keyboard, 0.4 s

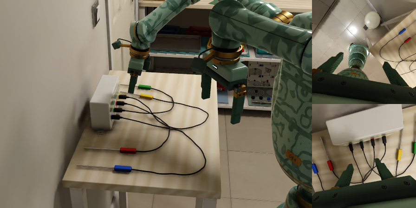R -79 726 1299, -19 98 2, 10 0 100, 60. L 153 514 823, 0 100 0, -46 0 89, 110. Base. Camera 878, 0 53 85, 100 -1 0

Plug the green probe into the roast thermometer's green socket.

R> d13 r14 s1
